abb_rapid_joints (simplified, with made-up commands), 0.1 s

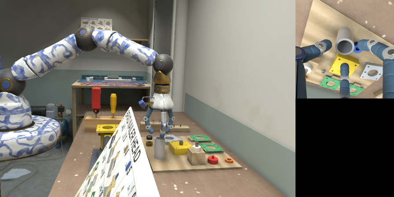R joints -8 54 -39 67 33 70 -121, 630 -122 114, 0 0 -100, -1 100 0, 51, tips 0 -34 147, 29 17 146, -29 17 146. Torso joints 573. Base. Camera 455 -981 400, 14 97 -18, 99 -14 3
MoveAbsJ [-8.2,53.6,-39.2,67.4,33.2,69.5,-121.2], v10, fine, tool0;
g_MoveTo 50.9;
Set_thumb [0.0,-33.8,146.7];
Set_index [28.9,16.6,146.2];
Set_middle [-28.9,16.6,146.2];
Set_torso [572.8];
Set_base [0.0,0.0,0.0];

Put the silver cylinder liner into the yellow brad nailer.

MoveAbsJ [-8.0,54.6,-38.5,68.1,33.5,67.9,-121.4], v60, fine, tool0;
g_MoveTo 51.3;
Set_thumb [0.0,-34.2,146.6];
Set_index [29.0,16.7,146.2];
Set_middle [-29.1,16.7,146.3];
Set_base [0.1,0.0,0.0];
